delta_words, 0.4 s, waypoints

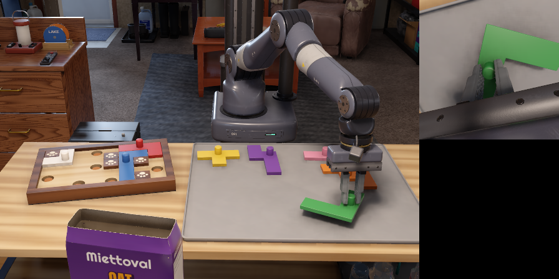R 317 634 981, 1 99 -13, -100 0 -5, 19. Base. Camera 1548, 0 44 90, 100 1 0

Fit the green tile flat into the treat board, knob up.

R left 77 up 47 away 32 cw 20 close 19 B500499500
